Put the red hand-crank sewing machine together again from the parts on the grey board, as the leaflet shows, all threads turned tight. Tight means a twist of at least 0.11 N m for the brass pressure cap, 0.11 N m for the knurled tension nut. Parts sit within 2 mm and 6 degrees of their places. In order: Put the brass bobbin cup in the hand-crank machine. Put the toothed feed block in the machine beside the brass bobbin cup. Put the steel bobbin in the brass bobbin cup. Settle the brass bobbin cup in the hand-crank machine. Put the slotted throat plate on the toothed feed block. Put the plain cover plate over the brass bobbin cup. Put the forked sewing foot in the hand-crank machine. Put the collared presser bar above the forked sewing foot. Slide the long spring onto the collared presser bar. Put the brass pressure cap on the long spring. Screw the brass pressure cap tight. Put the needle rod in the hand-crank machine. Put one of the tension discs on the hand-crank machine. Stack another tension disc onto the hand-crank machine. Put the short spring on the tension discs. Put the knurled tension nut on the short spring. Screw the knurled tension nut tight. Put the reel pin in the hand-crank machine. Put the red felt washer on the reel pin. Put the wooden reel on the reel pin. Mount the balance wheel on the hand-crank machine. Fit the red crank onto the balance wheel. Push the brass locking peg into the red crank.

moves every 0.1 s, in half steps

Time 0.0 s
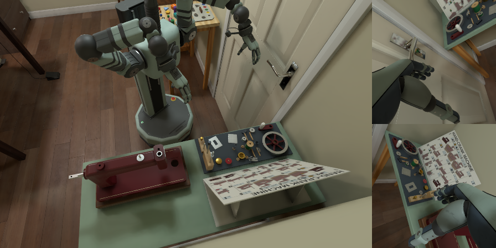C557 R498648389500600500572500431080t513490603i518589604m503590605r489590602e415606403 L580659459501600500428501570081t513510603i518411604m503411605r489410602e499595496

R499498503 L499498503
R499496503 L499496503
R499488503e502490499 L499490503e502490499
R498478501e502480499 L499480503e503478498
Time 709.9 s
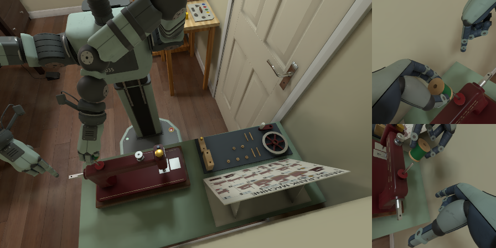C557 R400633303500600501583500444061t513490603i513590604m505537562r492534555e328578360 L432628310475597497492501600024t513481604i520445605m505444605r492464547e491553377

L490498499
hold
hold
hold
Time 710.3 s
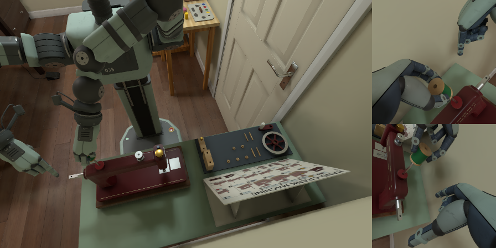C557 R400633303500600501583500444061t513490603i513590604m505537562r492534555e328578360 L430628310475597497492501600024t513481604i520445605m505444605r492464547e490553376

hold
L504498502
Lt500488497m500506498
L505500504
hold
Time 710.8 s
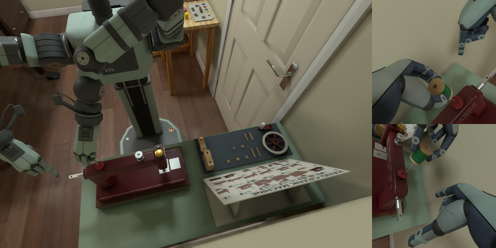C557 R400633303500600501583500444061t513490603i513590604m505537562r492534555e328578360 L431628310475597497492501600024t513481604i520445605m505444605r492464547e490553376

L502498503
hold
L499502503
L499508503501500497500
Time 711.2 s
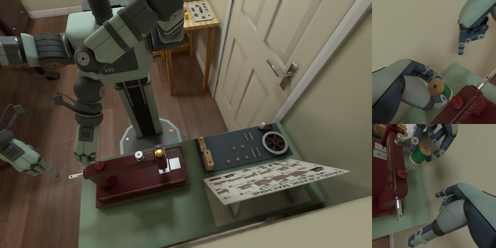C557 R400633303500600501583500444061t513490603i513590604m505537562r492534555e328578360 L431628310475597497492501600024t513481604i520445605m505444605r492464547e490553376

L499510503
L498508501
L499506503
L502506503
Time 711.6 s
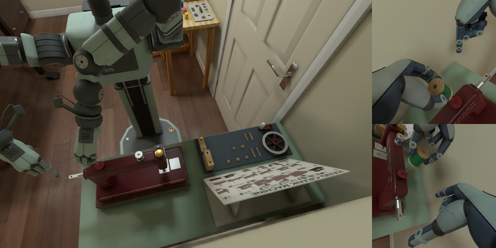C557 R400633303500600501583500444061t513490603i513590604m505537562r492534555e328578360 L430630310476597497492501600024t513481604i520445605m505444605r492464547e489554375

L502504503
L502502503
L502504503
L502506503
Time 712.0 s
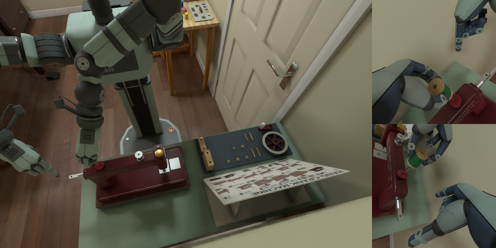C557 R400633303500600501583500444061t513490603i513590604m505537562r492534555e328578360 L430631310476597497492501600024t513481604i520445605m505444605r492464547e489554375

L499508503
L499508503
L502508503
L502508503
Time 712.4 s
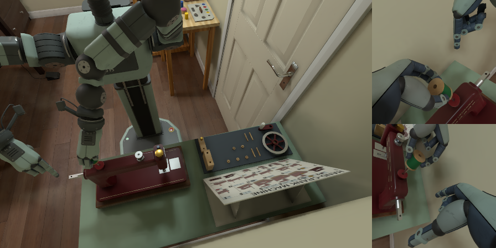C557 R400633303500600501583500444061t513490603i513590604m505537562r492534555e328578360 L430634310476597497492501600024t513481604i520445605m505444605r492464547e488555374

L502510503
L502510503
L502510503
L502510503
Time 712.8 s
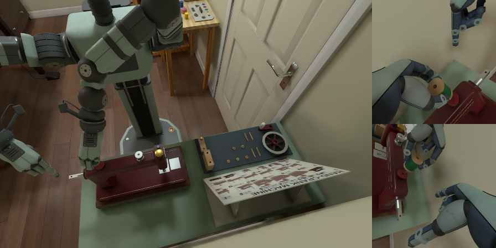C557 R400633303500600501583500444061t513490603i513590604m505537562r492534555e328578360 L430636310476597497492501600024t513481604i520445605m505444605r492464547e488556373

L502510503
L502510503
L502510503
L501508502
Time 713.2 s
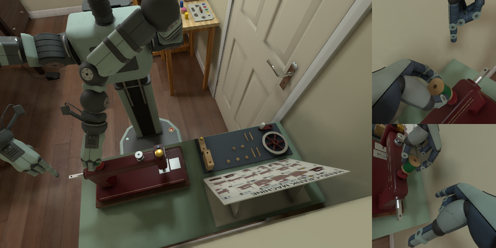C557 R400633303500600501583500444061t513490603i513590604m505537562r492534555e328578360 L430639310476597497492501600024t513481604i520445605m505444605r492464547e488557372

L501508502
L502510503
L501510504
L502508503t499488497
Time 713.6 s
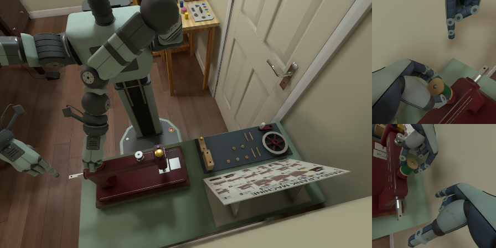C557 R400633303500600501583500444061t513490603i513590604m505537562r492534555e328578360 L430641310476597497492501600024t513481604i520445605m505444605r492464547e487558371

L502508503
L502510503e499512491
L501508502e499512491
L501506502e497508492
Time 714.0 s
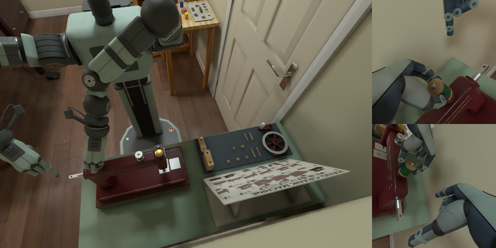C557 R400633303500600501583500444061t513490603i513590604m505537562r492534555e328578360 L430643310476597497492501600024t511481604i520445605m505444605r492464547e488560370

L502506503t502488498e497506495
Le497506495
L502500503
hold
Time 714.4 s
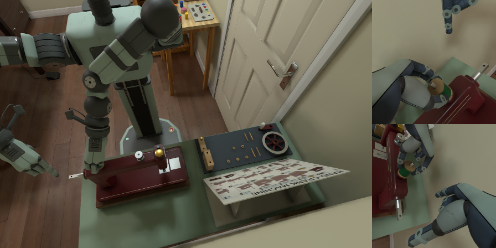C557 R400633303500600501583500444061t513490603i513590604m505537562r492534555e328578360 L430644310476597497492501600024t512481604i520445605m505444605r492464547e488560369

hold
Lt500494499i500503499m500503499
Lt499500500i500501500m500501500
Lt500501500i500499500m500499500
hold
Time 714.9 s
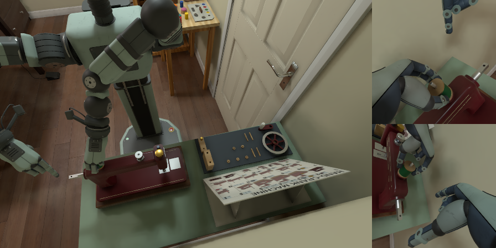C557 R400633303500600501583500444061t513490603i513590604m505537562r492534555e328578360 L430644310476597497492501600027t511483605i520444605m505443606r492464547e488560369

Lt500501500i500499500m500499500
Li500498500m500499500
Lt500505500i500494500m500494500
Lt501505500i500492500m500493500r500501504
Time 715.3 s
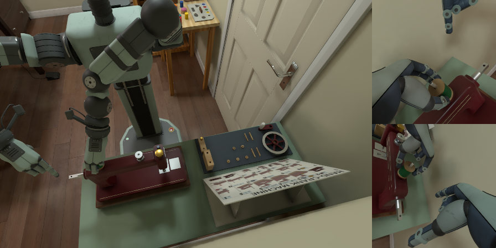C557 R400633303500600501583500444061t513490603i513590604m505537562r492534555e328578360 L430644310476597497492501600033t511485605i520441605m505439606r492464547e488560369

Lt501503500r500503505
Lt501500500r500502506
Lr500501505
hold
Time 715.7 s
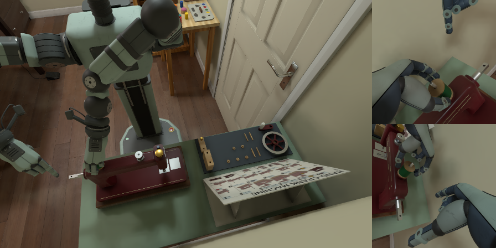C557 R400633303500600501583500444061t513490603i513590604m505537562r492534555e328578360 L430644310476597497492501600039t512487605i520436605m505435606r492466554e488560369

L501494502r500500502
L501482504r500500501
L501470504
L502462503
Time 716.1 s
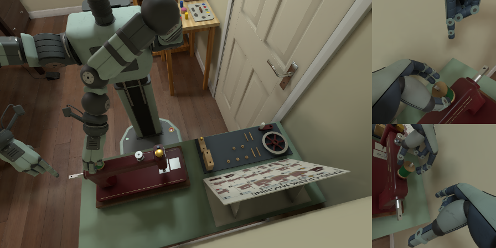C557 R400633303500600501583500444061t513490603i513590604m505537562r492534555e328578360 L430640310476597497492501600038t512486605i520436605m505435606r492466555e488558371

L501466502
hold
hold
hold
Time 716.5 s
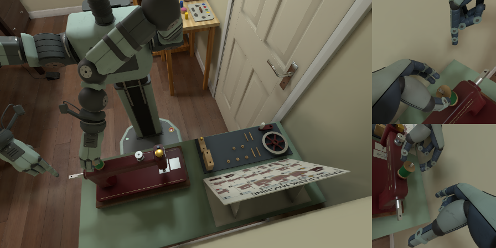C557 R400633303500600501583500444061t513490603i513590604m505537562r492534555e328578360 L430637310476597497492501600038t512486605i520436605m505435606r492466555e488556373

hold
hold
Lt500502501i499496501m500504498
Lt500510501i497488501m499517489
L502498503t500518500i496481500m499524476
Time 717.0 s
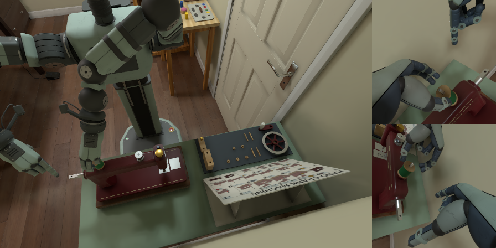C557 R400633303500600501583500444061t513490603i513590604m505537562r492534555e328578360 L430637310476597497492501600041t512489605i519431606m505441603r492466555e488557373

Lt500521498i495480498m500523464
Li495487497m501512469
Li498494498m500504484
Li498498499m501502494
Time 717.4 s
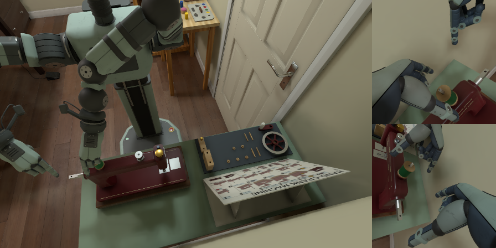C557 R400633303500600501583500444061t513490603i513590604m505537562r492534555e328578360 L430637310476597497492501600059t512509604i514412604m505463566r492466555e488556373

Lm500500496
hold
hold
L523500509t501499500i500507501
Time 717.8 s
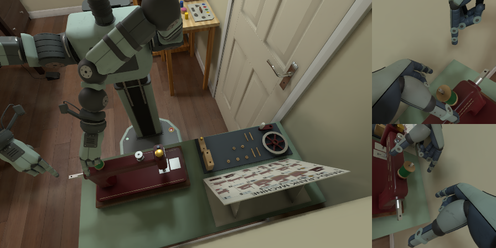C557 R400633303500600501583500444061t513490603i513590604m505537562r492534555e328578360 L430637310476597497492501600060t512510603i513411604m505463562r492466555e488556373

L548500514t500496501i500510501
L569500517t500492501i500512501
L581502521t500490501i500511501
L589504522t500489500i500507500
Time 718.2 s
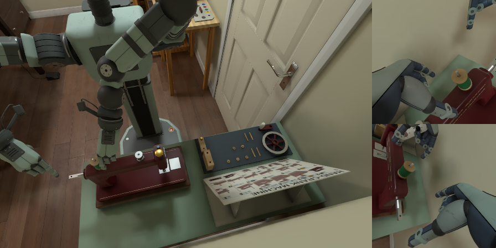C557 R400633303500600501583500444061t513490603i513590604m505537562r492534555e328578360 L444637313476597497492501600047t513503605i513424605m505463562r492466555e500555376

L596504525t500489500i500506500e583506527
L599506526t500490500i500504500e587512533
L601508526502498499500t500495500i500504500e584514540
L603510528t500497500e580518545
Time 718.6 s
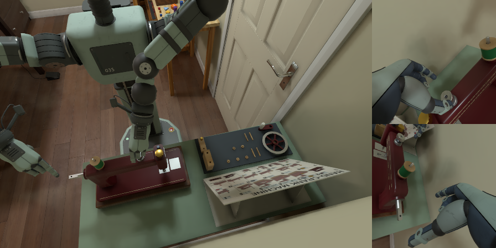C557 R400633303500600501583500444061t513490603i513590604m505537562r492534555e327578360 L465639318476597497492501600032t513491605i513431605m505463562r492466555e519556384

L600512527499498498500t500501500e578524549
L598516528499498498500t500495500i500506500m500501499r500500499e575528551
L597518529502498499500t500499500i499500500m500501500r500500501e572534553
L595522528502498499500i500499500
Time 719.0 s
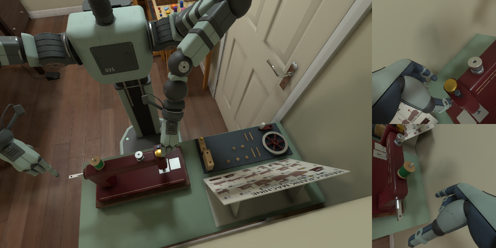C557 R401632303500600501583500444061t513490603i513590604m505537562r492534555e327578360 L487642324477597497491501600027t513489605i513435605m505464562r492466555e537562396

L597526529501496497500r500500501
L595530531
L592534530501498497500
L590536531501496497500
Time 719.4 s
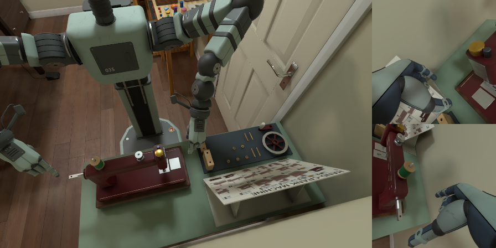C557 R401633303500600501583500444061t513490603i513590604m505537562r492534555e327578360 L509650330478598497488501599029t513490605i513432605m505464562r492466556e550573411

L588538531
L589538529499496498500
L590538531501496497500e527568559
L592536530501496497500
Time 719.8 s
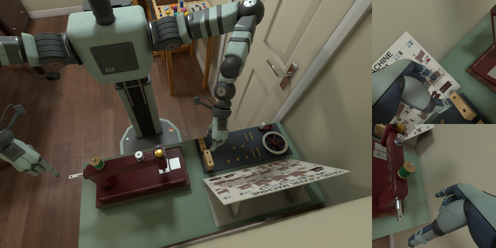C557 R401632303500600501583500444061t513490603i513590604m505537562r492534555e327578360 L529658337479598496486501599029t513490605i513432605m505464562r492466556e557587425

L592538530501496497500
L589538529501496497500e507570543
L587538529501496497500e504572538
L589538529501496497500
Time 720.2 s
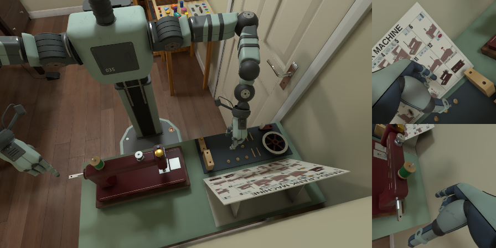C557 R401633303500600501583500444061t513490603i513590604m505537562r492534555e327578360 L549667343480598496483501599029t513490605i513432605m505464562r492466556e559604436

L590538531501496497500
L590540531
L589540529502496499500
L589540529
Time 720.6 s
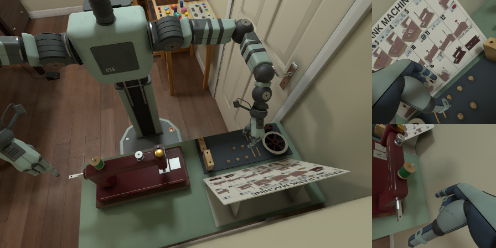C557 R401632303500600501583500444061t513490603i513590604m505537562r492534555e328578360 L569677349481598496480500598029t513490605i513432605m505464562r492466556e558612440

L588538528501498497500
L588540528501496497500e507460464
L587540526501496497500e506470451
L584538526501496497500
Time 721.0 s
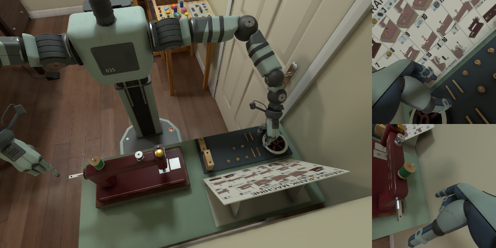C557 R401633303500600501583500444061t513490603i513590604m505537562r492534555e328578360 L590686355483598496478500598029t513490605i513432605m505464562r492466556e559604432

L580536523
L569534521
L560530518499498498500
L549524516
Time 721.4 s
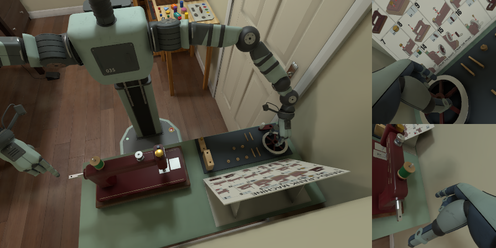C557 R401632303500600501583500444061t513490603i513590604m505537562r492534555e328578360 L606693359483599496477500597029t513490605i513432605m505464562r492466556e559609420

L536518514
L519512511
hold
hold
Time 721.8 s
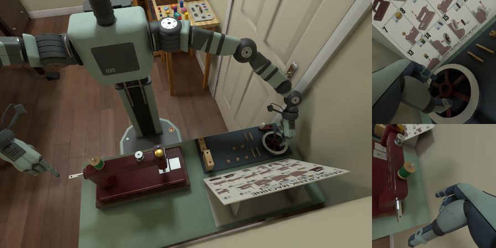C557 R401632303500600501583500444061t513490603i513590604m505537562r492534555e328578360 L611696361484599496477500597029t513490605i513432605m505464562r492466556e558617416

hold
hold
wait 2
L494496502
hold
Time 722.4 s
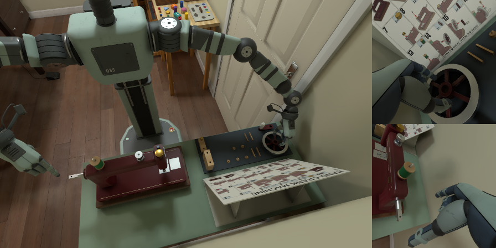C557 R401632303500600501583500444061t513490603i513590604m505537562r492534555e328578360 L611696361484599496477500597029t513490605i513432605m505464562r492466556e559616417

hold
hold
L498508497
L497518495499500503500
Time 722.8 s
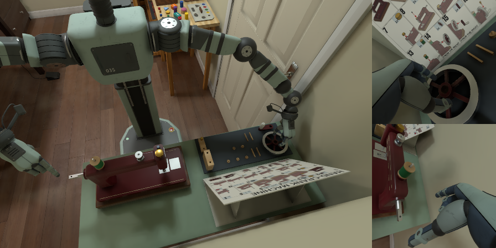C557 R401632303500600501583500444061t513490603i513590604m505537562r492534555e328578360 L611697360484599496477500597029t513490605i513432605m505464562r492466556e558617416

L496524498
L498524501
L497520502
L497514502
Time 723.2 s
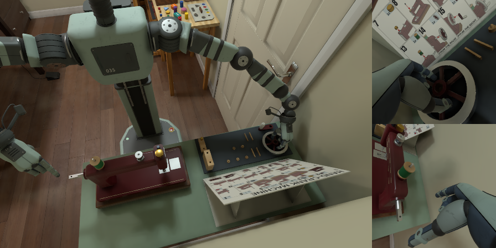C557 R401632303500600501583500444061t513490603i513590604m505537562r492534555e328578360 L611702360483598496477500597029t513490605i513432605m505464562r492466556e557625414

L497506502
hold
hold
Lt500498500i500502500
Lt500495500i500505500
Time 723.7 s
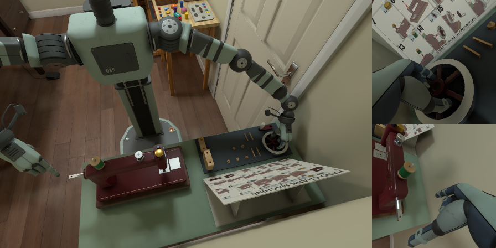C557 R401632303500600501583500444061t513490603i513590604m505537562r492534555e328578360 L611703360483598496477500597028t513489605i513433605m505464562r492466556e556626413

hold
Lt500495500i500505500
Lt500496500i500505500
Lt500496500i500505500
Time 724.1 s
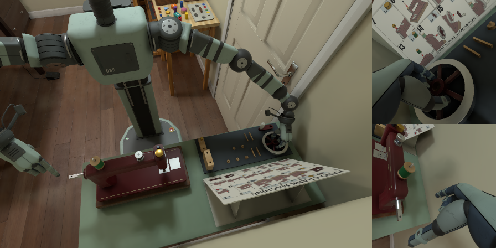C557 R401632303500600501583500444061t513490603i513590604m505537562r492534555e328578360 L611703360483598496477500597020t513484605i513439605m505464562r492466556e556626413

Lt500496500i500505500
Lt500496500i500505500
Lt500495500i499500500
Lt500499500i500502500
Lt501487496i502514496m500499499r500500498
Lt502476491i504526490m500500498
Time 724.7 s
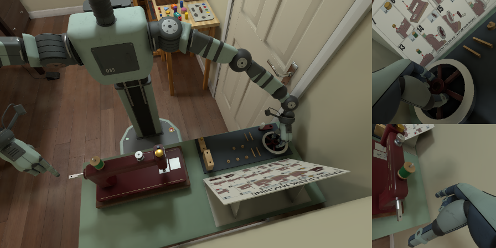C557 R401632303500600501583500444061t513490603i513590604m505537562r492534555e328578360 L611703360483598496477500597014t513479604i513442605m505464561r492466555e556626413

Lt503468487i505533485m500500497r500500497
Lt503469487
Lt503472489i504528488m500500497r500500498
Lt502479494i502521493r500500498
Lt501486496i501515496m500500497r500500498
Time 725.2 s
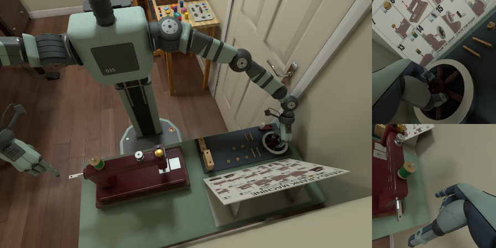C557 R401632303500600501583500444061t513490603i513590604m505537562r492534555e328578360 L611704360483598496477500597013t513479604i512443605m505464558r492466552e556626413

L498494501t502481494i503520494r500500498
L498484501t501486496i503515496m500500497r500500498
L498472501t501484496i503517495r500500498
L494464499t502481494i504520493r500499498
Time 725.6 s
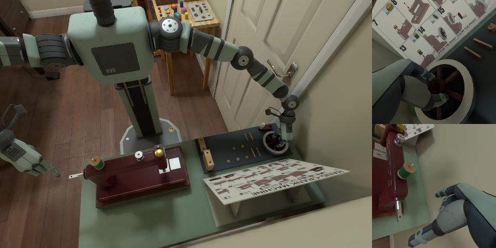C557 R401632303500600501583501444061t513490603i513590604m505537562r492534555e328578360 L611702360483598496477500597014t513479604i513442605m505464555r492466550e557623414

L488464496t502477492i503523491m500499498r500499498
L474462491t503474490i504526489
L463464484t504471489i504528488r500499499
L448464477t504468487i506531486r500499499
